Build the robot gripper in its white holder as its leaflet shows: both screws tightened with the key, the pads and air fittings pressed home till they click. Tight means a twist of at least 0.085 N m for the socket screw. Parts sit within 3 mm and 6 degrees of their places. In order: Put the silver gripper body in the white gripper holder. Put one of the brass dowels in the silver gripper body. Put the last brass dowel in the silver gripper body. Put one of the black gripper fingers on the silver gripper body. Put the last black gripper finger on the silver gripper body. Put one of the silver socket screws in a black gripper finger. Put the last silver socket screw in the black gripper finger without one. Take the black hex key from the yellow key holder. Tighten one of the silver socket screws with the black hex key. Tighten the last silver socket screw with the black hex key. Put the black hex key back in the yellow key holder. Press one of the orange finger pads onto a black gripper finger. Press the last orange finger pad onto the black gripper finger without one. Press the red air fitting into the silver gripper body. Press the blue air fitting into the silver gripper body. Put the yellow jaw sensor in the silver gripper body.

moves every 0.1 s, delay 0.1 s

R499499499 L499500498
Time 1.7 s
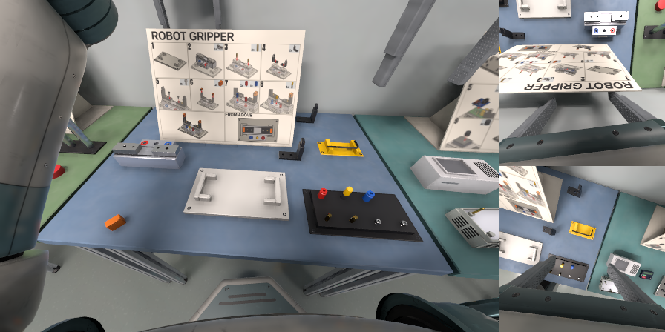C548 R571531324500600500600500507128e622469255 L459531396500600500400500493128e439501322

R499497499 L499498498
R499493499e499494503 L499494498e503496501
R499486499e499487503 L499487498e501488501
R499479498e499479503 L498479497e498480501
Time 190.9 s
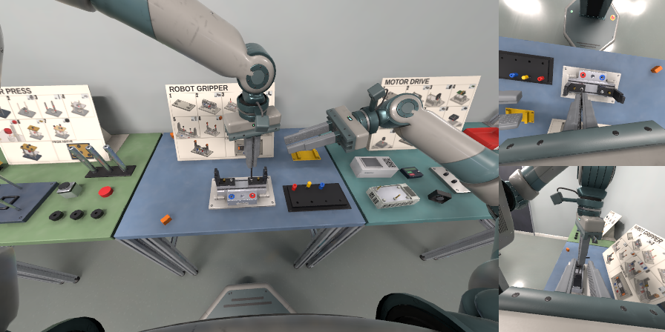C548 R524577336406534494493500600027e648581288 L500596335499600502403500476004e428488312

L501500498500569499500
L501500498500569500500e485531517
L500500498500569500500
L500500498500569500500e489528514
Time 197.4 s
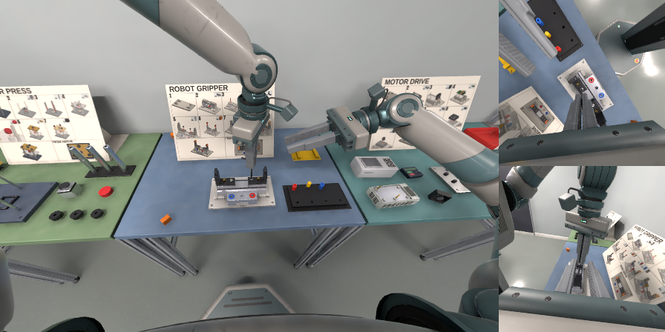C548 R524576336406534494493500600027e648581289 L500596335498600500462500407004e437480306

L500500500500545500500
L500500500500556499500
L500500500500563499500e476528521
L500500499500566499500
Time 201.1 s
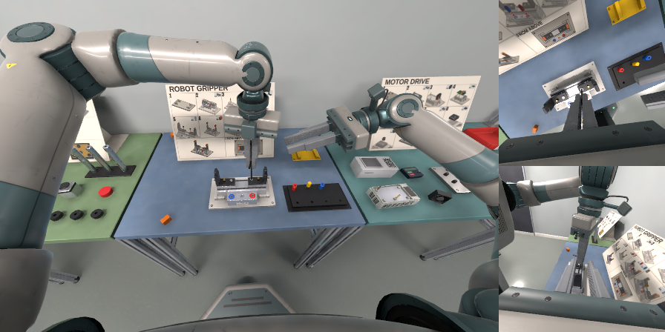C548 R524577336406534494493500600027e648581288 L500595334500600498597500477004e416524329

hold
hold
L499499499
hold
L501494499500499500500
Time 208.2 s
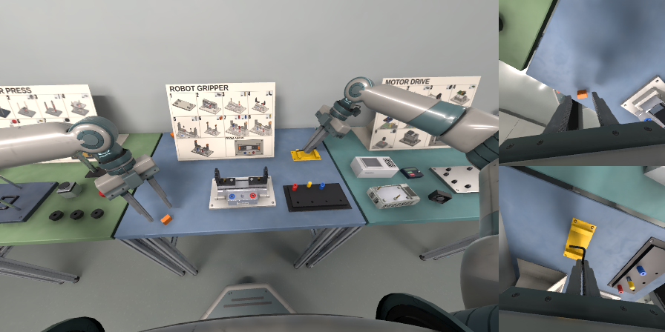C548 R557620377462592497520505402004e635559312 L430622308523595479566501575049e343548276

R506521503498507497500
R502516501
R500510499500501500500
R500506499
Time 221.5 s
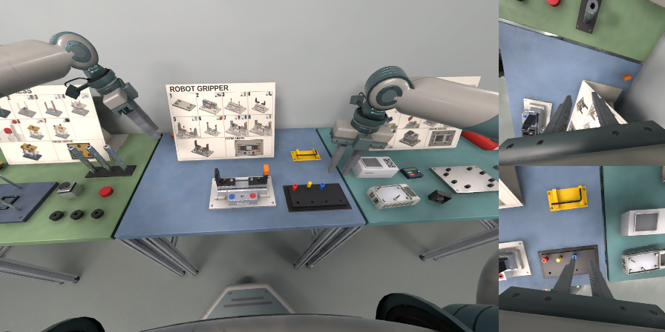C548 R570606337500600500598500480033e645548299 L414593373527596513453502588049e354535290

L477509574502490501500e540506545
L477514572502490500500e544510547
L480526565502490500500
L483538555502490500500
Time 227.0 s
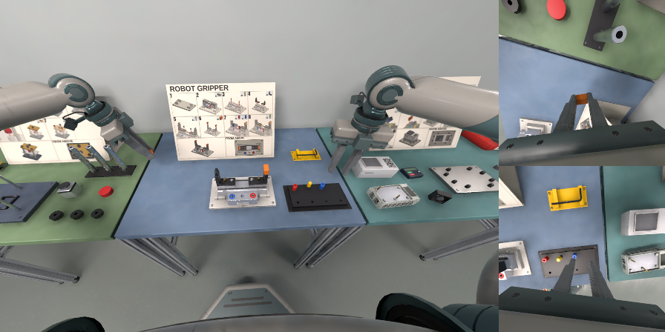C548 R570606337500600500598500480033e646548299 L407609357526596515454498589026e344543276

L555477451498514500500e505487507
L567477466499514500500e516483527
L575478479499514499500e526481543
L579479486499515499500e533479551
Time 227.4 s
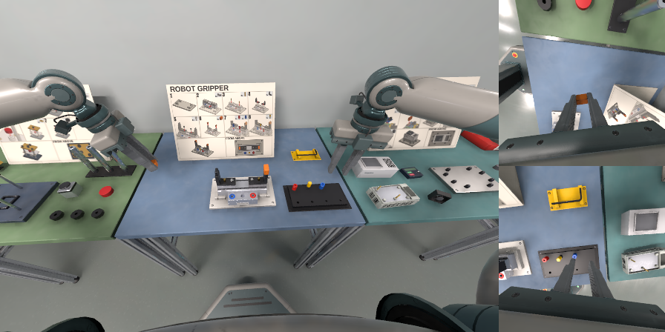C548 R570606338500600500598500480033e646548299 L423602340527596510469499595026e343539274

L579479489499514499500e539478554
L578479489500513499500e543479553
L574482490500511498500e545481549
L567486490500510498500
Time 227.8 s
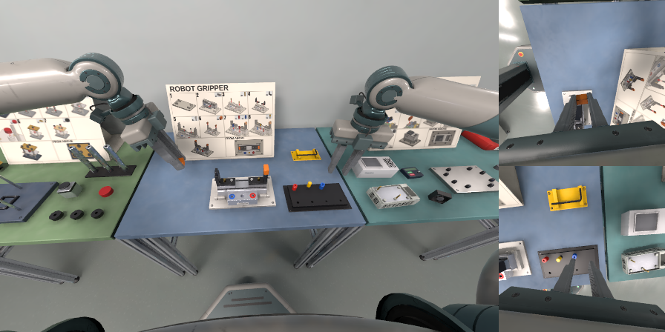C548 R570606337500600500598500480033e645548299 L449595336529596504485500599026e355531291

L555495492500507498500
L542504494
L525510496500502499500
L512512497
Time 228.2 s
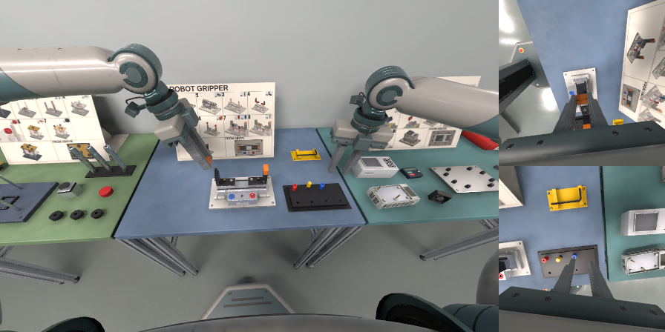C548 R570606337500600500598500480033e645548299 L469593333530595501495500600026e368527305

L503508499
hold
hold
hold
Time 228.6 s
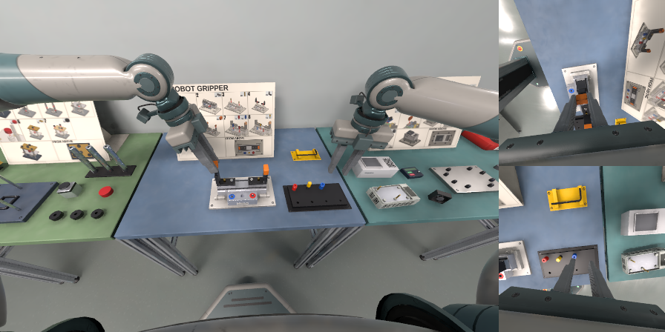C548 R570606337500600500598500480033e645548299 L473596333531595501496501600026e371529307

hold
hold
L499500499
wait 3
L499502499501500500500
L498503499
L498504499
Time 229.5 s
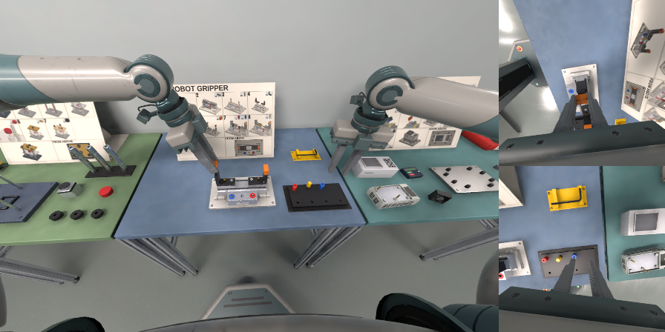C548 R570606337500600500598500480033e645548299 L472597333531595501495500600026e371529307

L499504499
L500504499500501500500
L500503499
L500503499
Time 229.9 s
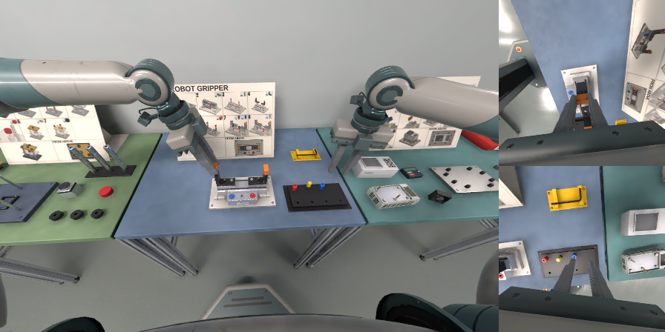C548 R570606337500600500598500480033e645548299 L472598333531595501496500600026e370530307

L499502499
hold
hold
L499500499
hold
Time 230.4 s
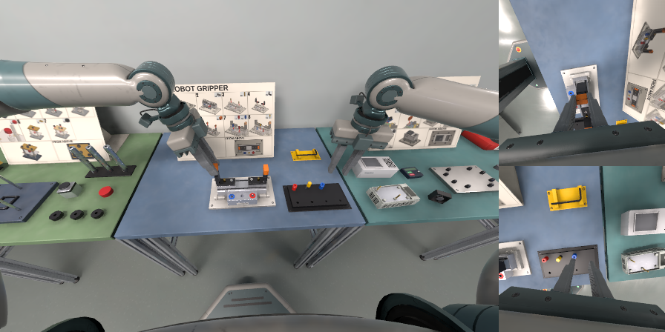C548 R570606337500600500598500480033e645548299 L472599333531595501496500600026e370531307

hold
L499502499
L499505499
L499507499
L499507498e501501501
L499507498
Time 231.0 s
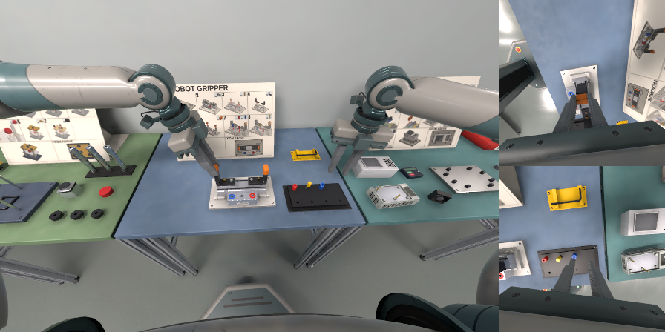C548 R570606337500600500598500480033e645548299 L472601333531595501496500600026e370532308

L499507499
L499505499
hold
hold
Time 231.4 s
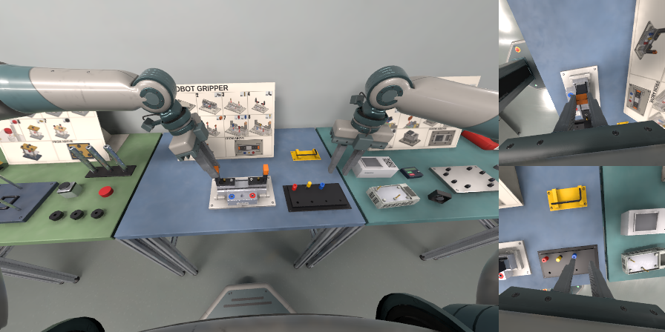C548 R570606337500600500598500480033e645548299 L472602334531595501496500600026e370532308

L499501499
L499499499
L499498499
hold
hold
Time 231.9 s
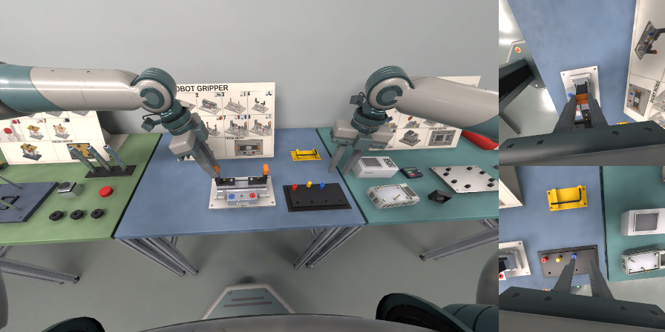C548 R570606337500600500598500480033e645548299 L472602333531595501496500600026e370531308

L499498499500500500517
hold
hold
hold
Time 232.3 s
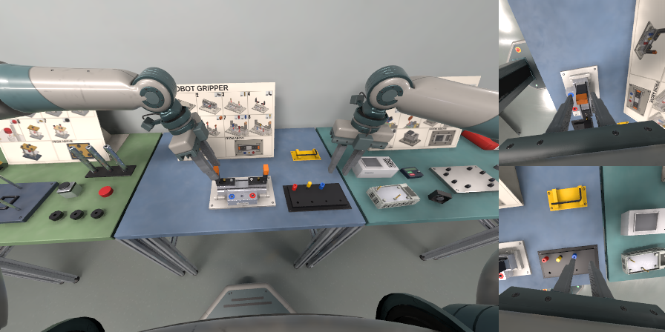C548 R570606337500600500598500480033e645548299 L472602333531595501496500600043e370531308

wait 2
R490501498 L500490499
R478504498 L497480498
R461509497 L482474498501500501500
R448512496 L463476497500500503500
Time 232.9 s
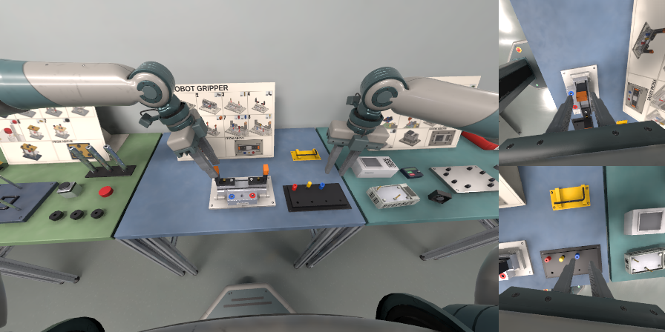C548 R566607337500600500598500480033e644548301 L472598333531595501496500600043e370530307

R442515496e460503543 L444484496500500506500e468494468
R442516496e458504542 L432493495500500508500e467497464
R451518496e462506535 L427501494499500510500
R461518496 L427504494499500511500
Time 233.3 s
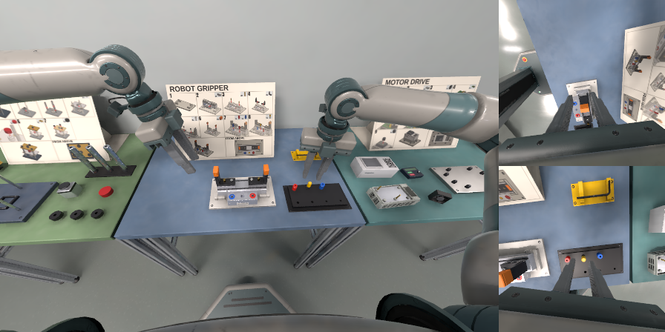C548 R548612336501600500598499480033e632549314 L454593332524597501496499600043e362528297

R475517497 L432505495499500512500
R486514498 L438504496500500513500
R494509498 L447503496500500513500
L457503496500500512500e493498488
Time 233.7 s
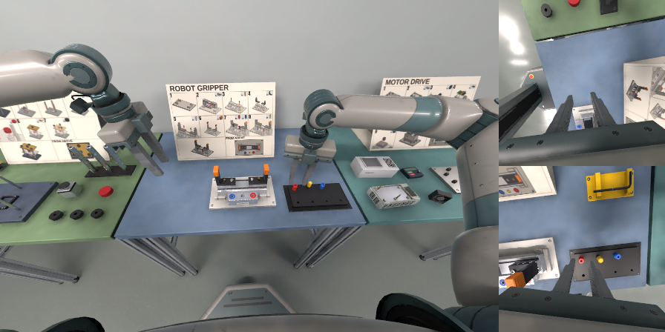C548 R540618335500600500598499480033e623552322 L431595331512599501496500600043e352530286

L469502497500500510500
L479501498500500507500
L488500499500500505500
hold
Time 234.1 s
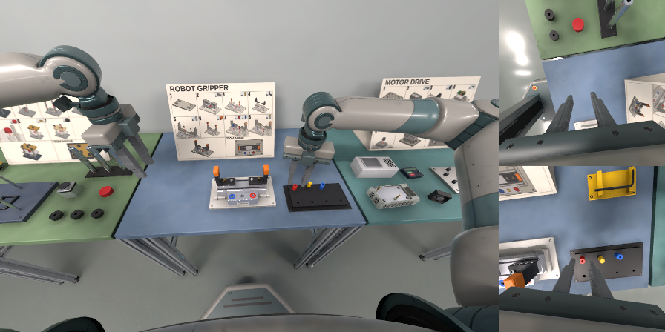C548 R539618335500600500598500480033e623552322 L420596330502600500496500600043e349530282

hold
hold
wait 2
R501499500
L502499499
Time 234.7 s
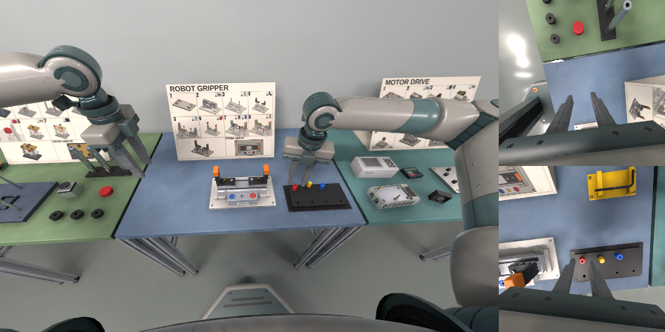C548 R539618335500600500598500480033e623552322 L419596330500600500496500600043e350529282

hold
R501500499
hold
hold
hold
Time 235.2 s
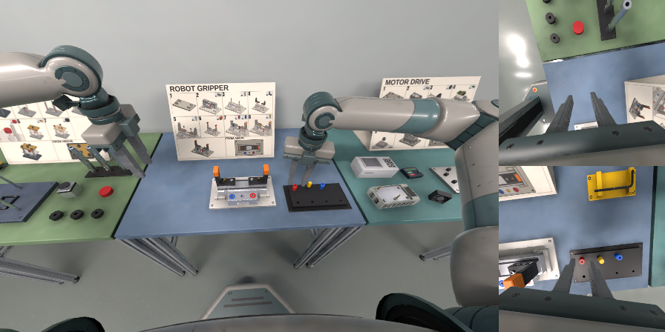C548 R539619335500600500598500480033e623553322 L420596330500600500496500600043e350529282

R500506499
R500513499
R500518499
R500518499
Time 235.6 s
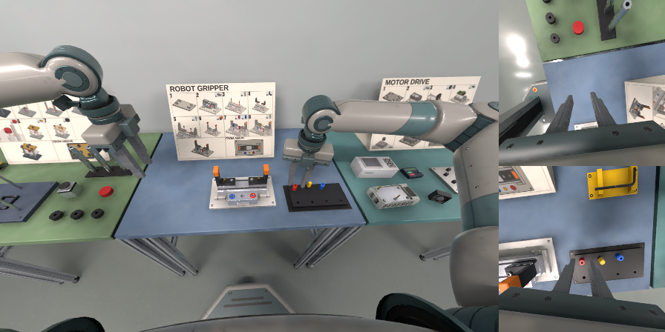C548 R539621335500600500598500480033e623554322 L420596330500600500496500600043e350529282

R500514499
R500510499
hold
R501502499
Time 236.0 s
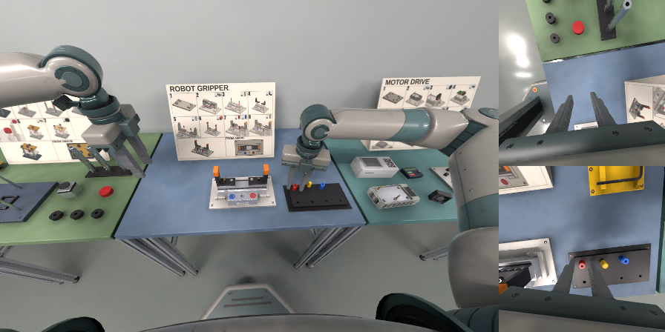C548 R539626335500600499598500480033e623557322 L420596330500600500496500600043e350529282

R501500499
R501500499501500500467
hold
R500499499
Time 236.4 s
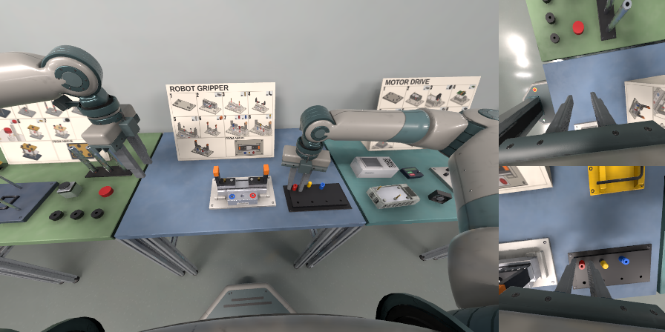C548 R539627335500600500598500480014e623557322 L420596330500600500496500600043e350529282

hold
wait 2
R500490499
R499480497
R489471488500498500500
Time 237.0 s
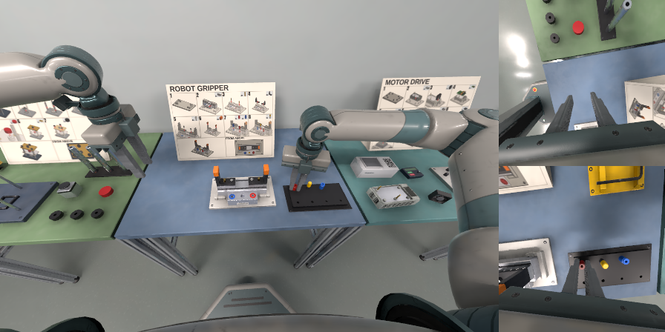C548 R539626335500600500598500480013e623557322 L420596330500600500496500600043e350529282

R477468477500496500500
R463473466500493500500
R454478461500491500500e454483528
R445483466499490500500
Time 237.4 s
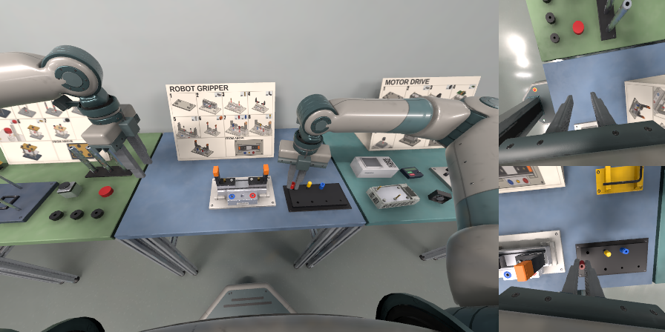C548 R533616330500600501599500484013e618552326 L420596330500600500496500600043e350529282

R440485477499489500500
R441488492499489500500
R447492504499489501500
R459501509500491501500
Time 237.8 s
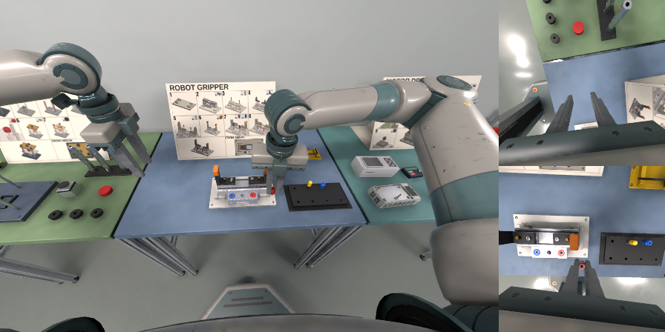C548 R514610321501600500600499496013e597546336 L420595330500600500496500600043e350529282

R470509509501493501500
R484514505501496501500
R493513502
R499509500
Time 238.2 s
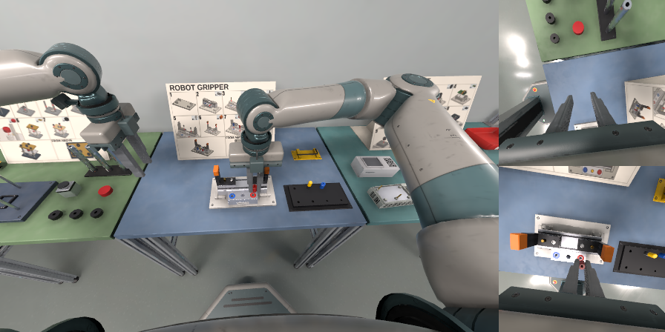C548 R502612323501600500600499505013e585547340 L420595330500600500496500600043e350529282

hold
hold
hold
R501501499
R501503499
